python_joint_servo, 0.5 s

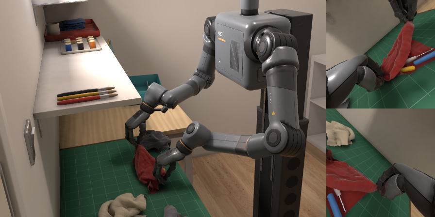R joints -2 32 -38 118 0 -66 41, 475 -141 878, 1 -1 -100, 99 13 1, 0, tips 17 46 121, 25 58 124, 6 53 123, -13 52 121. L joints 14 43 -73 110 -21 -60 85, 423 60 813, 12 -3 -99, -98 13 -12, 0, tips 17 -44 121, 24 -58 124, 6 -57 123, -13 -53 121. Torso joints 756. Base. Camera 732 1206 1581, -25 -89 -38, -95 29 -6
right.servo_j([-0.038, 0.552, -0.656, 2.059, -0.008, -1.150, 0.710])
right.gripper.move(0.000)
right.move_thumb(0.017, 0.046, 0.121)
right.move_index(0.025, 0.058, 0.124)
right.move_middle(0.006, 0.053, 0.123)
right.move_ring(-0.013, 0.052, 0.121)
left.servo_j([0.237, 0.744, -1.274, 1.917, -0.365, -1.044, 1.480])
left.gripper.move(0.000)
left.move_thumb(0.017, -0.044, 0.121)
left.move_index(0.024, -0.058, 0.124)
left.move_middle(0.006, -0.057, 0.123)
left.move_ring(-0.013, -0.053, 0.121)
torso.move(0.756)
base.move(0.000, 0.000, 0.000)

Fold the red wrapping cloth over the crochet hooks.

right.move_thumb(0.019, 0.056, 0.117)
right.move_index(0.024, 0.047, 0.120)
right.move_middle(0.006, 0.052, 0.122)
right.move_ring(-0.013, 0.053, 0.121)
left.servo_j([0.262, 0.779, -1.250, 1.995, -0.258, -1.092, 1.407])
left.move_thumb(0.019, -0.054, 0.116)
left.move_index(0.023, -0.047, 0.120)
left.move_middle(0.006, -0.055, 0.122)
